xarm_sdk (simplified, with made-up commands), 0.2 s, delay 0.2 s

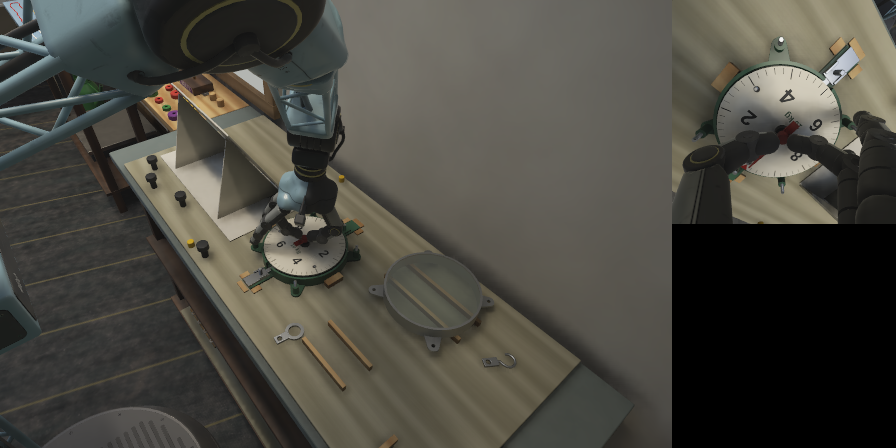R 631 -28 62, -7 8 -99, -66 75 10, 8, tips 0 -18 158, 30 99 175, 0 14 160, -30 95 176. Camera 268 -573 722, 46 56 -69, 78 -63 1
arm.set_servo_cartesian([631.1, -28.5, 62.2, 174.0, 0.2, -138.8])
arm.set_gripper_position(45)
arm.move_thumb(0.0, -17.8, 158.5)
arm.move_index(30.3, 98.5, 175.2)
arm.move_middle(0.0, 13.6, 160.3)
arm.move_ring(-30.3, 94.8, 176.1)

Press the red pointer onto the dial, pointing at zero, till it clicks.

arm.set_servo_cartesian([631.3, -28.6, 58.0, 174.0, 0.2, -138.8])
arm.set_gripper_position(0)
arm.move_thumb(0.0, -3.3, 150.0)
arm.move_index(30.3, 98.5, 174.2)
arm.move_middle(0.0, -9.4, 145.3)
arm.move_ring(-30.3, 95.8, 175.2)
